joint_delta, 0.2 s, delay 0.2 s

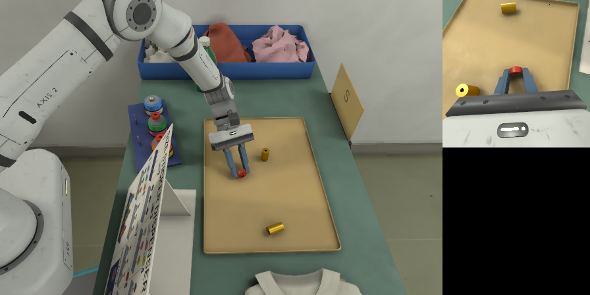R joints -25 60 90 -49 61 148, 597 90 19, 4 -71 -71, -100 -6 0, 26. Torso joints 489. Base. Camera 365 -398 720, 22 62 -75, 95 -32 1

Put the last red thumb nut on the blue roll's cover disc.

R522465529539434459497 B500500500
